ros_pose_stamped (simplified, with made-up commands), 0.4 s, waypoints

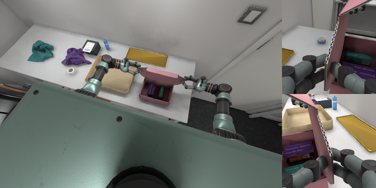R 557 -157 168, 23 91 -34, 97 -25 -1, 0, tips 0 -9 145, 12 5 146, -12 8 146. L 553 159 170, 24 -91 -35, -97 -26 0, 0, tips 0 8 145, 12 -7 146, -12 -8 147. Base. Head 17 68. Camera 129 17 822, 35 11 -93, 29 -96 0
right_pose: {position: {x: 0.5566, y: -0.1572, z: 0.1683}, orientation: {x: -0.648, y: -0.499, z: -0.453, w: 0.355}}
right_gripper: {position: 0.0000}
right_thumb: {thumb_x: 0.0000, thumb_y: -0.0088, thumb_z: 0.1447}
right_index: {index_x: 0.0115, index_y: 0.0054, index_z: 0.1463}
right_middle: {middle_x: -0.0115, middle_y: 0.0081, middle_z: 0.1458}
left_pose: {position: {x: 0.5530, y: 0.1595, z: 0.1702}, orientation: {x: 0.650, y: -0.500, z: 0.455, w: 0.347}}
left_gripper: {position: 0.0000}
left_thumb: {thumb_x: 0.0000, thumb_y: 0.0084, thumb_z: 0.1450}
left_index: {index_x: 0.0115, index_y: -0.0066, index_z: 0.1460}
left_middle: {middle_x: -0.0115, middle_y: -0.0079, middle_z: 0.1468}
base: {forward: 0.0000, left: 0.0000, turn_left: 0.000}
head: {pan: 0.299, tilt: 1.180}

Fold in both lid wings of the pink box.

right_pose: {position: {x: 0.5517, y: -0.1564, z: 0.1690}, orientation: {x: -0.680, y: -0.460, z: -0.471, w: 0.321}}
right_thumb: {thumb_x: 0.0000, thumb_y: 0.0027, thumb_z: 0.1392}
right_index: {index_x: 0.0115, index_y: -0.0045, index_z: 0.1417}
right_middle: {middle_x: -0.0115, middle_y: 0.0003, middle_z: 0.1426}
left_pose: {position: {x: 0.5480, y: 0.1587, z: 0.1700}, orientation: {x: 0.680, y: -0.458, z: 0.475, w: 0.319}}
left_thumb: {thumb_x: 0.0000, thumb_y: -0.0037, thumb_z: 0.1395}
left_index: {index_x: 0.0115, index_y: 0.0003, index_z: 0.1427}
left_middle: {middle_x: -0.0115, middle_y: 0.0032, middle_z: 0.1426}
base: {forward: -0.0002, left: -0.0001, turn_left: 0.000}
